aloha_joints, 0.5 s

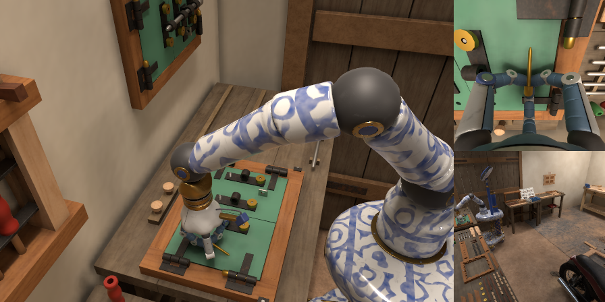R joints -47 39 -38 101 29 56 -63, 484 156 839, -9 0 -100, 50 87 -5, 2, tips 0 -10 131, 8 4 130, -7 4 130. Torso joints 463. Base. Camera 273 645 1557, 24 -73 -64, -95 -30 -1
[-0.827, 0.676, -0.665, 1.754, 0.509, 0.984, -1.108, 0.01, 0.000, -0.010, 0.131, 0.008, 0.004, 0.130, -0.007, 0.004, 0.130, 0.463, 0.000, 0.000, 0.000]

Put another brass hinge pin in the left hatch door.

[-0.858, 0.645, -0.667, 1.839, 0.522, 0.844, -1.117, 0.00, 0.000, -0.007, 0.133, 0.005, 0.003, 0.133, -0.005, 0.002, 0.133, 0.463, 0.000, 0.000, 0.000]
